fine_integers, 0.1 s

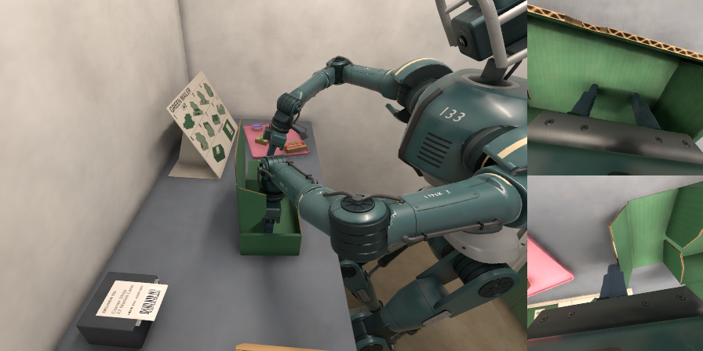R 473 -262 73, 29 4 -96, 0 100 4, 0. L 479 15 15, 6 0 -100, 0 100 0, 59. Base. Camera 505 595 615, -2 -81 -58, -100 1 2
47329,-26159,7299,16,28482,575,0,47859,1456,1524,-30,30809,21,5941,0,0,0

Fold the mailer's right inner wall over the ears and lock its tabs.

47480,-26533,6740,-414,27715,2565,22,47826,1338,350,-42,30794,-5,5949,12,-12,-3
